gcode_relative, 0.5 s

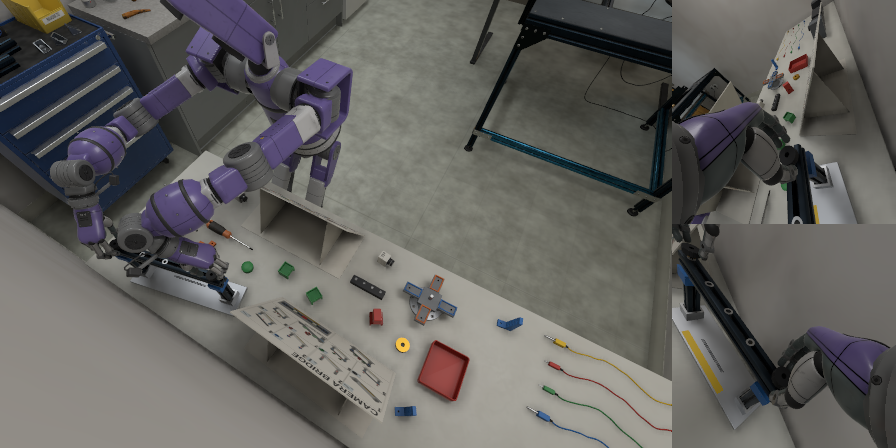R 655 -152 209, -1 -1 -100, 78 62 -1, 40, tips 15 20 125, 24 74 126, 6 74 125, -10 40 66. L 589 151 223, 0 0 -100, 50 -87 0, 37, tips 15 -22 124, 24 -73 125, 7 -73 125, -10 -40 65. Base. Camera 725 619 1063, -45 -25 -85, -50 87 1

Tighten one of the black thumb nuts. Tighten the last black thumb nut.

T1 G91 G1 X0.4 Y-1.4 Z0.5 A0.5 B-0.3 C28.1 S24.2
T1 M100 (thumb) 0.2 8.1 -0.5
T1 M100 (index) 0.1 -6.9 0.0
T1 M100 (middle) 0.0 -6.9 0.0
T2 G91 G1 X0.0 Y-0.3 Z-11.9 A0.0 B0.0 C-0.2 S25.6
T2 M100 (thumb) 0.0 -7.9 0.3
T2 M100 (index) -0.4 7.6 0.2
T2 M100 (middle) -0.5 4.6 0.6
T2 M100 (ring) 0.0 0.0 1.1
